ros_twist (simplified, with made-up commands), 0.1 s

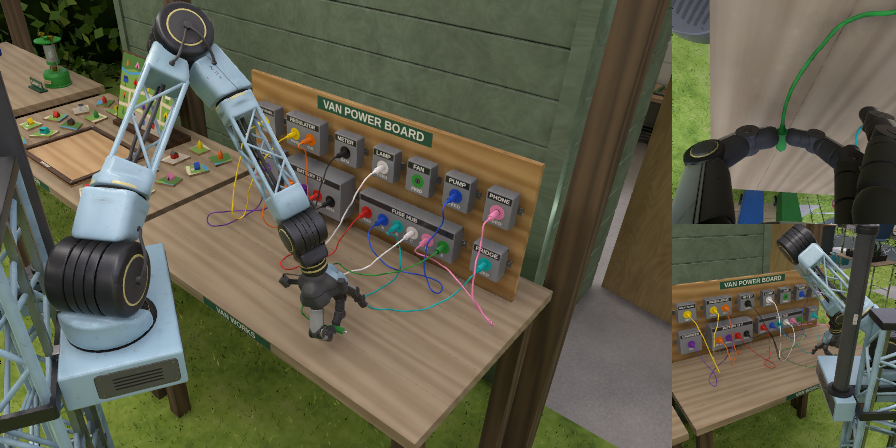R 519 55 43, 23 -11 -97, 69 72 8, 6, tips 0 -18 157, 30 104 171, 0 11 160, -30 101 174. Base. Camera 178 -888 985, 29 79 -54, 94 -34 1

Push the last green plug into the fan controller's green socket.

twist: {linear: {x: 0.015, y: 0.017, z: 0.226}, angular: {x: 0.17, y: -0.11, z: 0.36}}
gripper: {position: 0.000}
thumb: {thumb_x: 0.000, thumb_y: 0.000, thumb_z: 0.000}
index: {index_x: 0.000, index_y: -0.032, index_z: 0.014}
middle: {middle_x: 0.000, middle_y: 0.000, middle_z: 0.000}
ring: {ring_x: 0.000, ring_y: -0.016, ring_z: 0.013}
cmd_vel: {linear: {x: 0.000, y: 0.000}, angular: {z: 0.00}}
